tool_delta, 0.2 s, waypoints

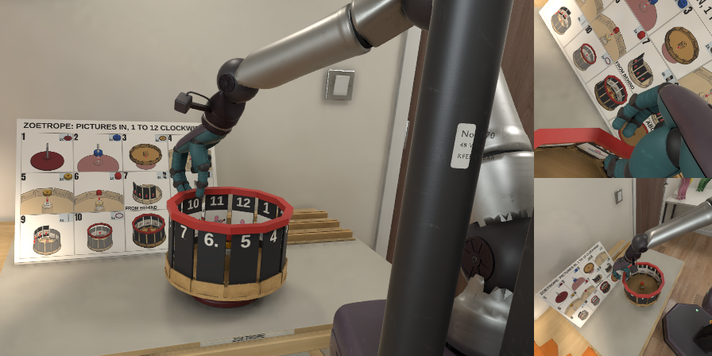R -125 276 894, 7 99 -9, -74 11 67, 28, tips 15 25 125, 24 69 125, 6 68 125, -10 41 65, -21 40 59. Base. Camera 460, 2 26 97, 100 -8 0

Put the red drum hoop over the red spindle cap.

R500498487500500500501t500500500i500501500m500500500r500499501l500500500
